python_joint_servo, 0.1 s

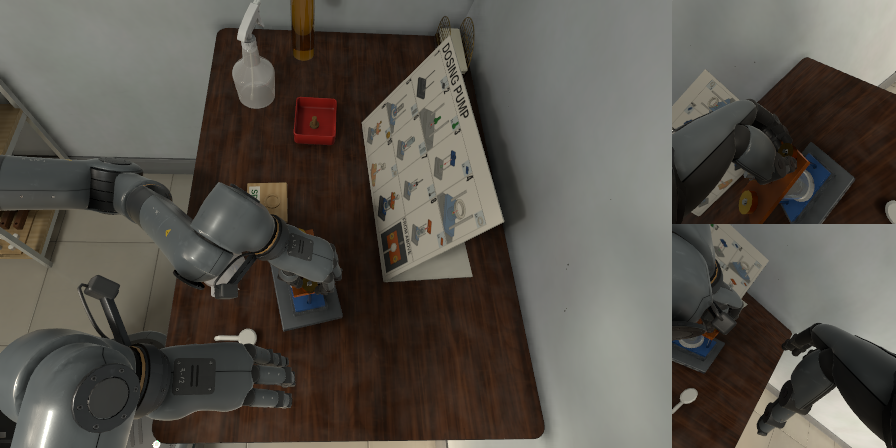R joints 86 77 -55 122 -107 92 -106, 483 -125 284, 6 -2 -100, 98 -18 6, 96, tips 17 -13 122, 29 103 124, 6 107 125, -18 107 121. L joints 47 20 -34 103 27 -94 34, 608 9 160, -1 2 -100, -94 34 2, 18, tips 17 -30 123, 25 -65 125, 6 -64 125, -14 -59 121. Torso joints 546. Camera 555 -217 844, 17 42 -89, 96 -27 5
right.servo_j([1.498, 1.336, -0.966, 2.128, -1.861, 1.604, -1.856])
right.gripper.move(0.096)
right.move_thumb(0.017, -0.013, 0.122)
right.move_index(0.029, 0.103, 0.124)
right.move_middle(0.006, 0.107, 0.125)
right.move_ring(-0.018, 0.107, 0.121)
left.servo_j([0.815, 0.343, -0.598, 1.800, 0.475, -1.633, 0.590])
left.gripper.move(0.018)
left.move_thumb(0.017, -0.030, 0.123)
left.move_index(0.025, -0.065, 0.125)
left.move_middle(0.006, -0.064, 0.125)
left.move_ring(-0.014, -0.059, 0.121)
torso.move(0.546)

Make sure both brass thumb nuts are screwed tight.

right.servo_j([1.497, 1.337, -0.965, 2.129, -1.861, 1.603, -1.856])
right.move_index(0.029, 0.106, 0.123)
left.servo_j([0.818, 0.373, -0.555, 1.792, 0.633, -1.568, 0.371])
left.gripper.move(0.003)
left.move_thumb(0.021, -0.064, 0.108)
left.move_index(0.023, -0.044, 0.117)
left.move_middle(0.006, -0.051, 0.120)
